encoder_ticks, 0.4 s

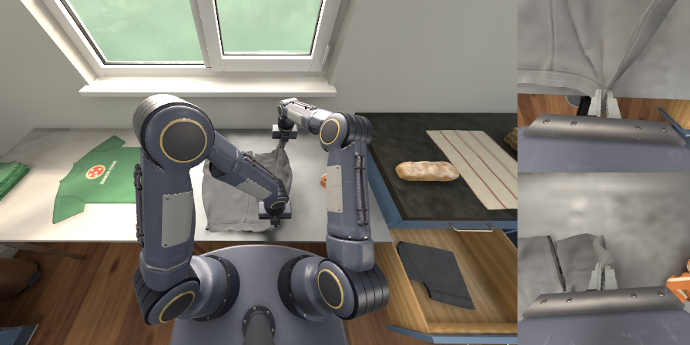R joints -10 63 -1 54 -22 64 19, 647 -117 479, 6 0 -100, 0 -100 0, 4. L joints -44 46 5 120 -31 29 76, 277 -63 453, 0 -8 -100, 0 -100 8, 8. Torso joints 555. Base. Head 0 55. Camera 46 -1 1110, 57 0 -82, 0 -100 0
1937,2762,2038,2666,1802,2777,2259,4,1553,2574,2108,3412,1696,2377,2917,8,555,0,0,2048,2048,2675

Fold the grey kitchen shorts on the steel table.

1873,2750,2033,2654,1798,2780,2310,1,1623,2500,2131,3466,1704,2352,2861,8,555,0,0,2048,2046,2674
